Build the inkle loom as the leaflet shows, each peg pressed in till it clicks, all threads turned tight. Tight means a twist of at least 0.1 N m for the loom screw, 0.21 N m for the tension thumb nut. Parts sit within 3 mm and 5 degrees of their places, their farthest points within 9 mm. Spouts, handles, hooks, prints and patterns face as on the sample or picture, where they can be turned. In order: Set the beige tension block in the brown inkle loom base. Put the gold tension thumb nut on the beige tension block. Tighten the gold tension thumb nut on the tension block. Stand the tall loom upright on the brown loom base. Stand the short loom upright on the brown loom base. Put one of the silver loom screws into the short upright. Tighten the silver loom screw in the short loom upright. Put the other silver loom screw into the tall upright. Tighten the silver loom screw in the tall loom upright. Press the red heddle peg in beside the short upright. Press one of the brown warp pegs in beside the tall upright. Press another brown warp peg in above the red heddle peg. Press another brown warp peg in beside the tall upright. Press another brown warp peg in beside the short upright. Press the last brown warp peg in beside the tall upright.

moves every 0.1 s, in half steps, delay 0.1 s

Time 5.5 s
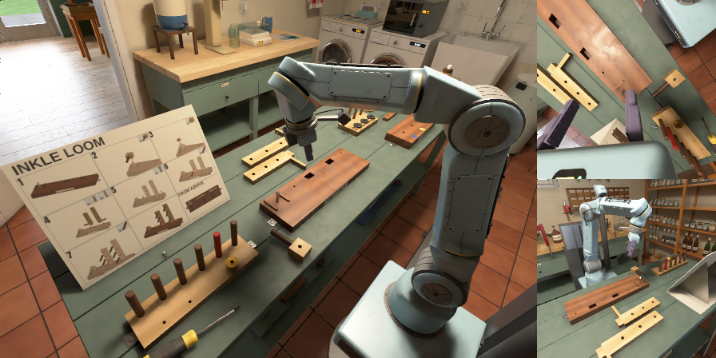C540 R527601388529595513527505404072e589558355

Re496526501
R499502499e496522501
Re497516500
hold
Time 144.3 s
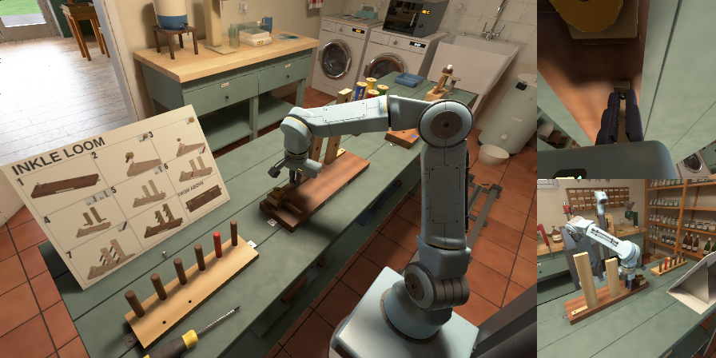C540 R523644413503600503429500570009e595572384

R504500502504606504500
R504500502506608503500e494492479
R504500499506606503500
R504500499506602503500
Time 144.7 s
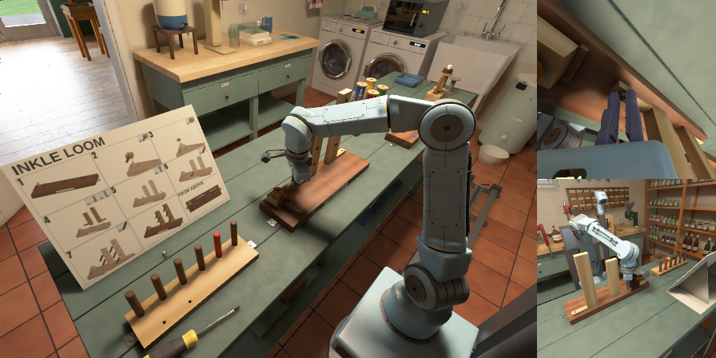C540 R524644414503600502501498600009e594570379

R504502499504578502500
R501502499503542500510
R499502501501480499508e503502509
R496502501497424497500
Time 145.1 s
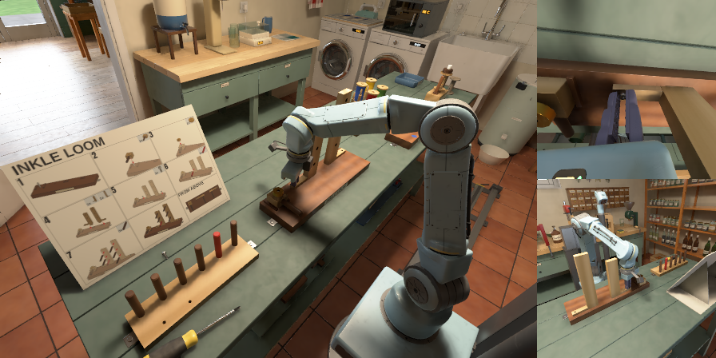C540 R525643414502600503543496590015e593569377

R496502501494398497500
R496502501496392496500e508510526
R493502501497390497500
R493502498497390497500
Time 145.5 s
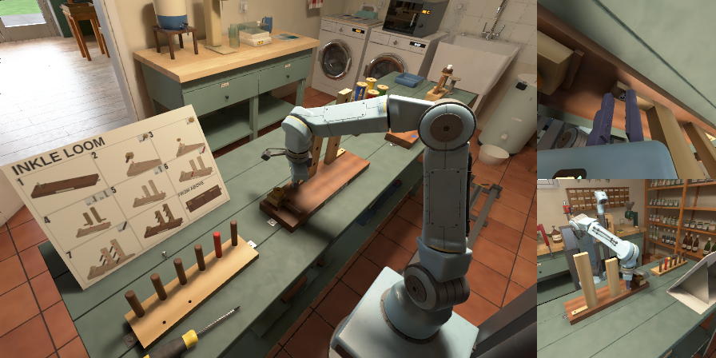C540 R523644414503600503471498596017e594571382

R496500496496394496500e509510527
R496500496496392496500
R497500497496392498500
R499500493497398497500e511512523
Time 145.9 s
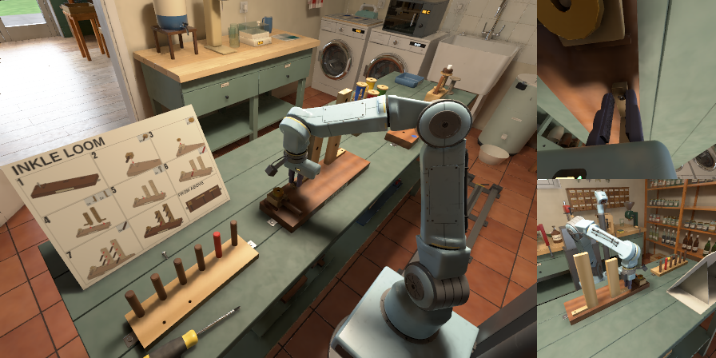C540 R522644413502600503411501546017e596573387

R502500496497422497500
R501502499499456499483
R501500501500520500500
R503500503501578501500
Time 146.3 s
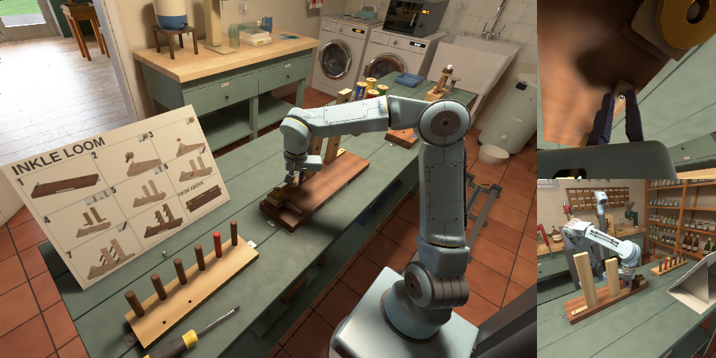C540 R523643413502600503400502502011e597574389

R501500504504604502500e489488477
R503500503506608503500
R503500503506608503500
R503500503503606503500e492492480
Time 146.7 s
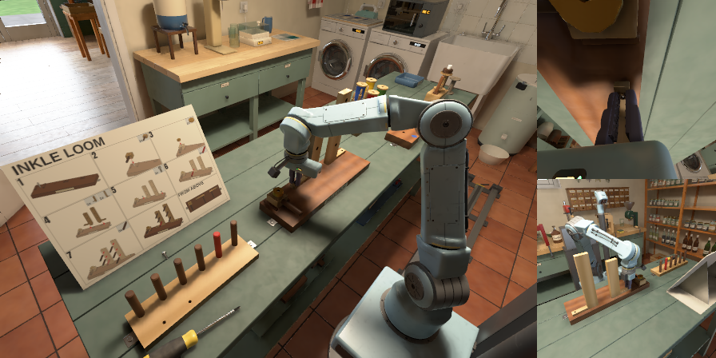C540 R523644413503600503429500570009e595572383

R504500502504606504500
R504500502506608503500
R504500499506608503500e494494479
R504500499506602503500
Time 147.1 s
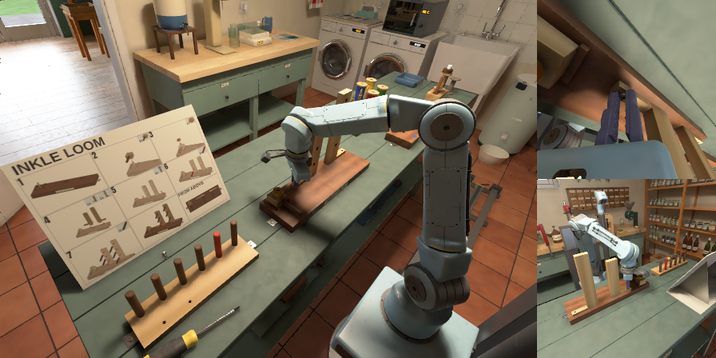C540 R524644414503600502501498600009e593570379

R503502497504578502500
R501502499503550500500
R501502499501524501500
hold
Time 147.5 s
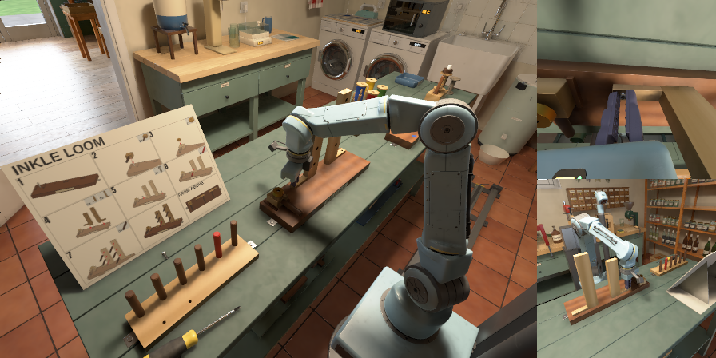C540 R525644414503600502549497587009e593569376

hold
R499502501499454499510
R496502501497410497507e505506523
R494502503496392496500
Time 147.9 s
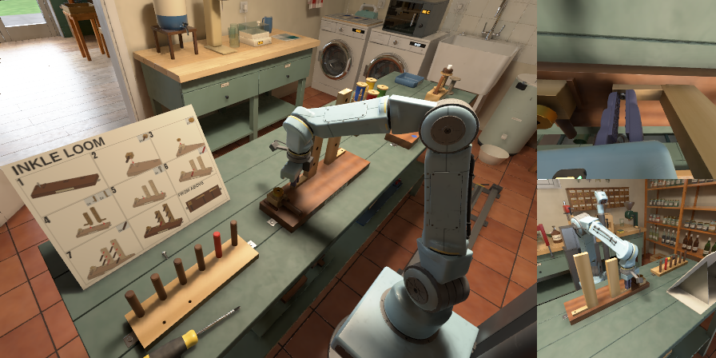C540 R524643414502600503530497595016e593570378

R494502503496392496500
R494502500496392496500e508512526
R496502498497392497500
R496500498497392497500
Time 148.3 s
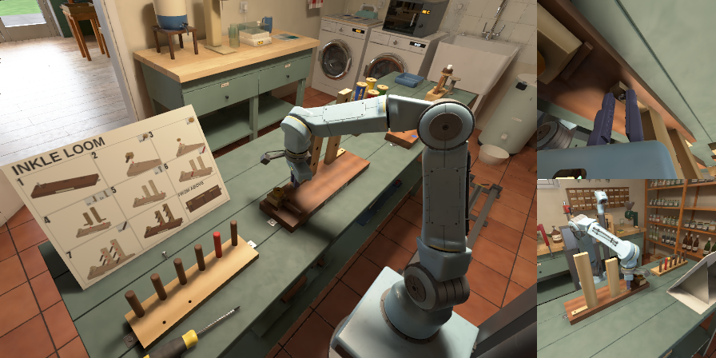C540 R523644414502600503452499588016e595572383

R496500496496394496500e508512529
R496500496496392496500
R499500496496396498500
R500500494497422497500e509508519
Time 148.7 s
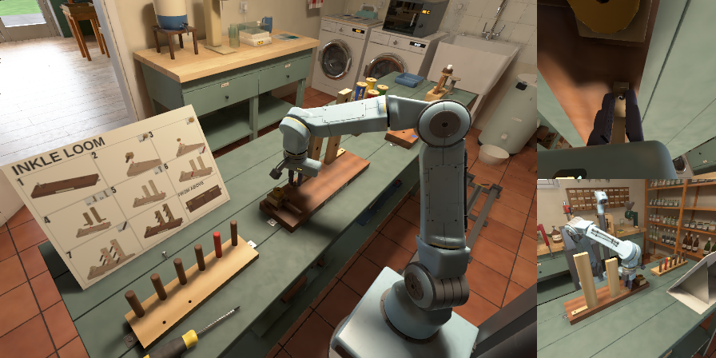C540 R522643413503600503404502527017e597574388

R503502497499458499483
R503502500500520500500
R503500503504578502500
R501500504504604502500e491488476
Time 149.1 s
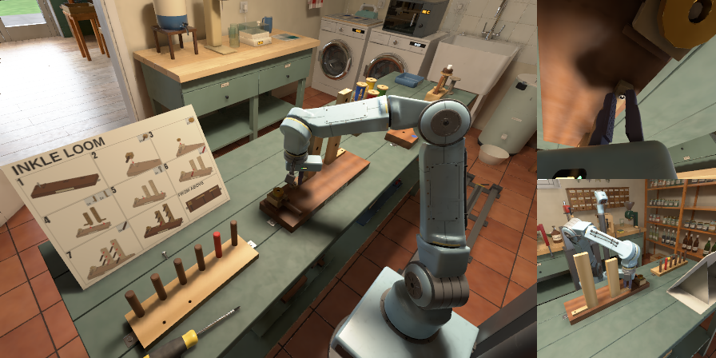C540 R523643413503600503401502517010e597573387

R501500504503608503500
R503500503503608503500
R503500503506606503500e492492477
R504500502506606503500
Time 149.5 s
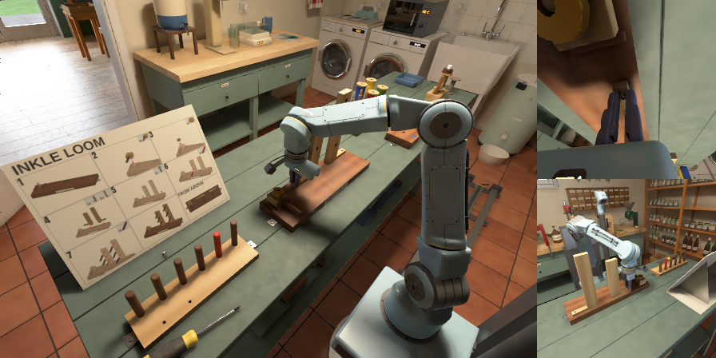C540 R523644414503600502444500583009e595571382

R504500502504606504500
R506500500506606503500
R504500499506602503500e495492480
R504500499504578502500
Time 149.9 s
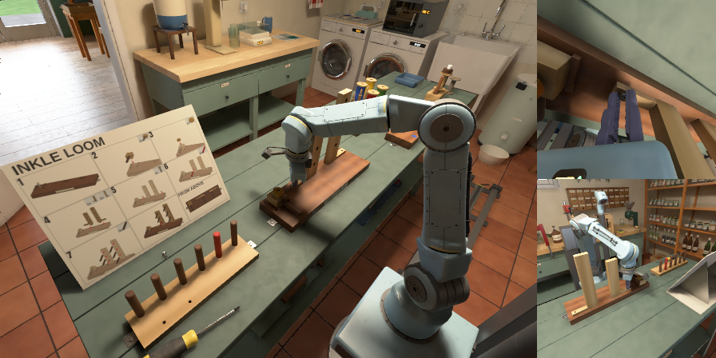C540 R524644414502600502520497598009e593570378

R501502499503544500510
R500502500501480499507
R499502501497422497500
R496502501496396496500e508510526
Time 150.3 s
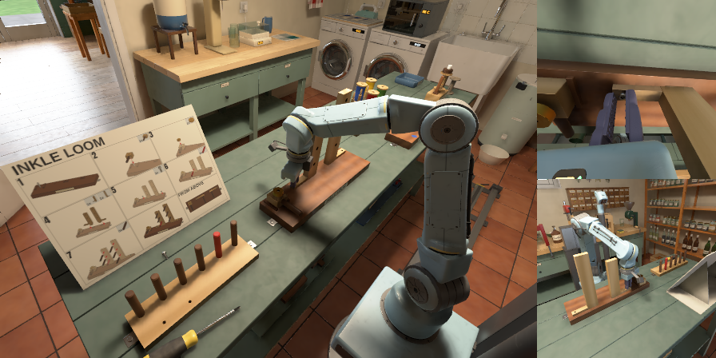C540 R524643414502600503530496595017e593570378

R493502501496392496500
R493502501496392498500
R494502500496392498500e508510526
R496500498496392496500
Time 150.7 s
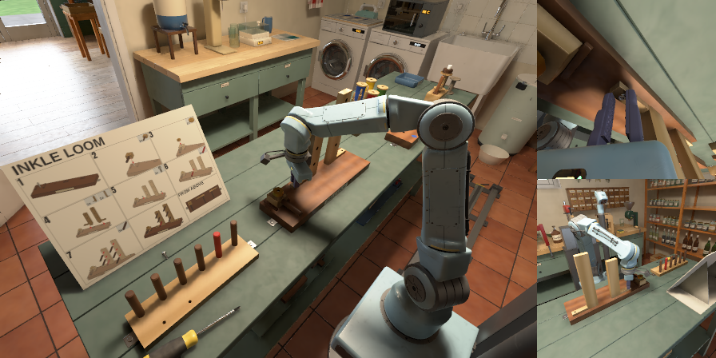C540 R523644414502600503452499588016e595572383

R496500496496394496500e508512529
R496500493497394497500
R500502494497398497500
R500500494497422497500e509508519
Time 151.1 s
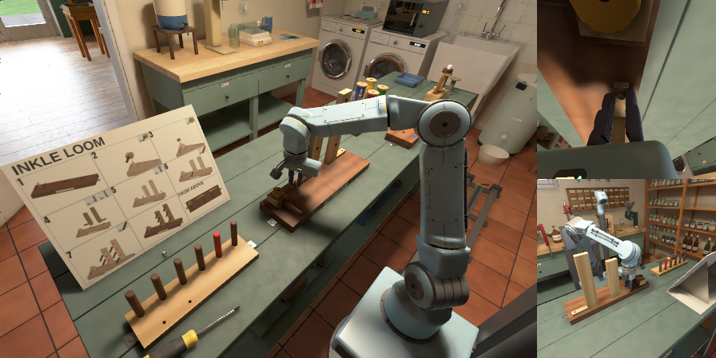C540 R522644413502600503404502526016e597574388

R501500499499460499483
R501500501500522500500
R503500503503578503500
R501500504503604503500e491490476
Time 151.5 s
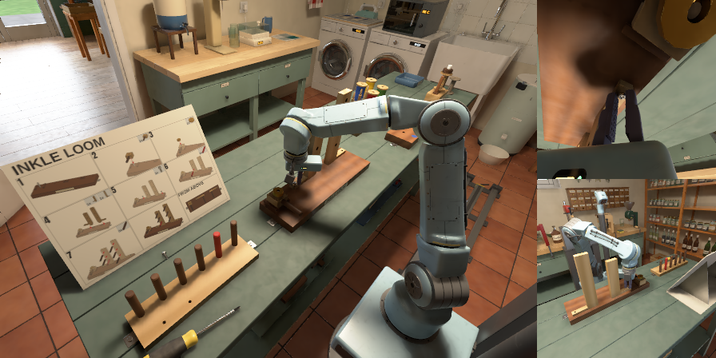C540 R523643413503600503401502517010e597573387

R503500503504608502500
R503500503504606502500e491490478
R503500503506608503500
R504500502504608504500
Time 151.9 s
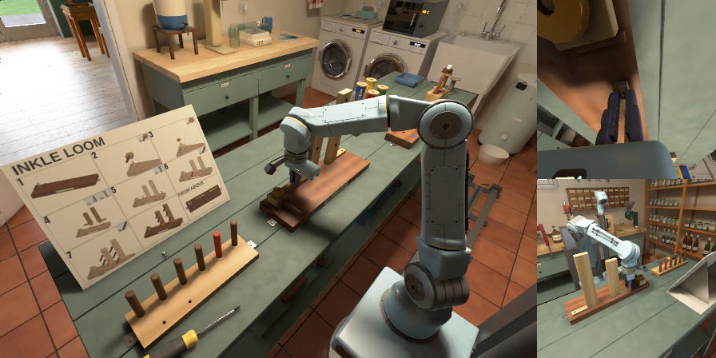C540 R523644414503600502444500583009e594571382

R504500502504606504500e495492477
R504500499506606503500
R504500499506600503500
R504502499504578502500
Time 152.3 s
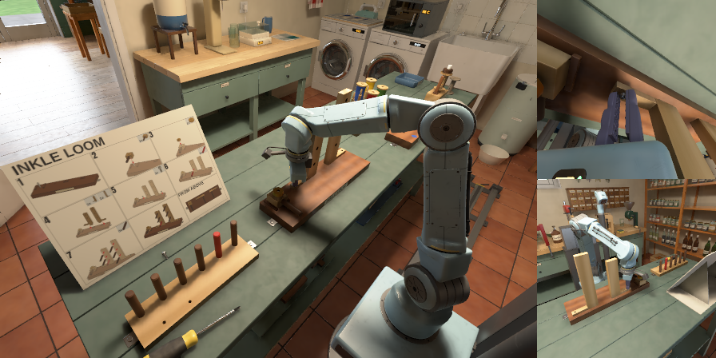C540 R524643414503600503520497598009e593570377

R501502499503542500510
R500502500500480500507e504504510
R496502501497422497500
R494502503496396496500
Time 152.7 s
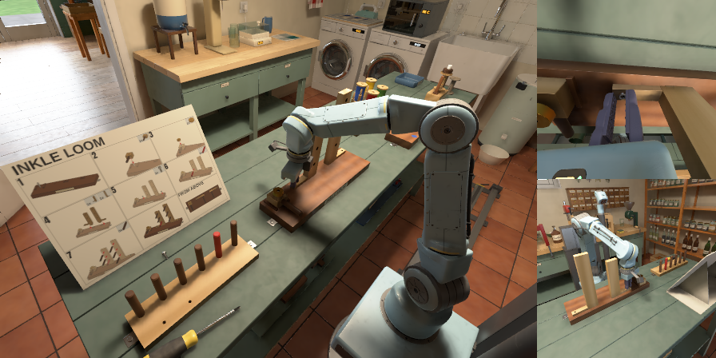C540 R524643414502600503531497595016e593570378

R494502503496390496500e506508527
R494502500496392498500
R494502500496390498500
R494500497496392496500e509512527
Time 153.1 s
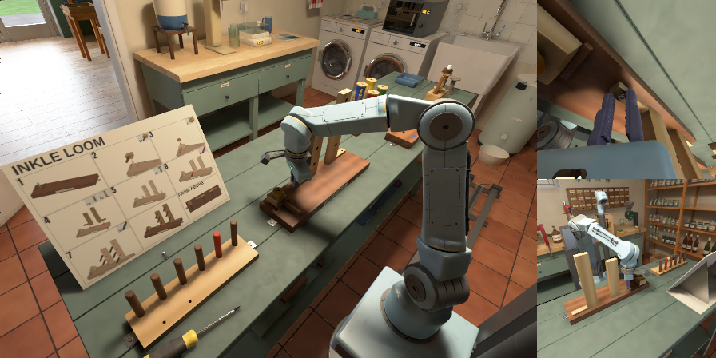C540 R523644414502600503452499588016e595571383

R496500496496394496500
R497500494497394497500e510512526
R500500494497398497500
R500500497497420497500
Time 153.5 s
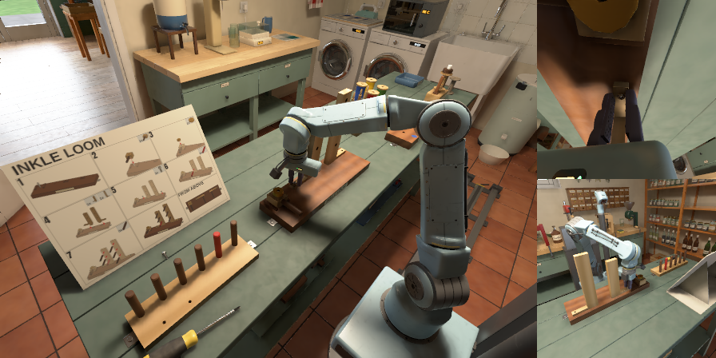C540 R522643413502600503404502527016e597574388

R500500497499458499483
R503500500500520500500
R503500503503578503500e496492484
R501500504506604503500
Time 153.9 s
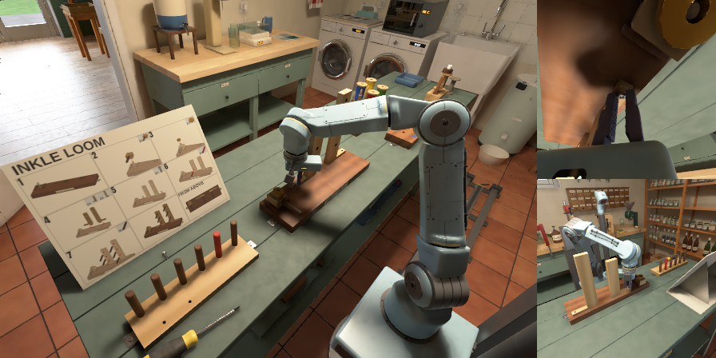C540 R523643413503600503401502516010e597573387

R503500503504608502500
R503500503503606503500e491492478
R503500503504608504500
R504500502506606503500
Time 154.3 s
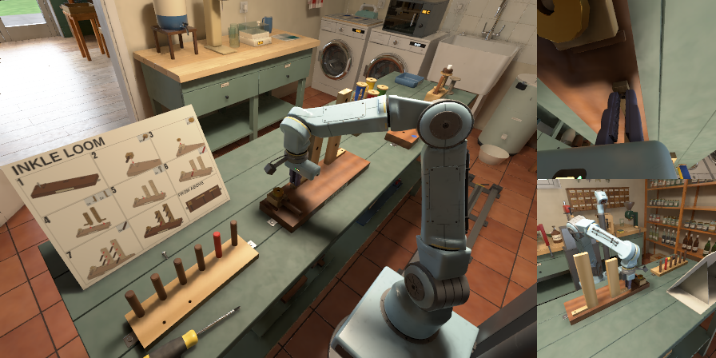C540 R523644414503600502444500583009e595571382

R504500502506606503500e494492479
R504500499504606504500
R504500499506602503500
R504502499504576502500
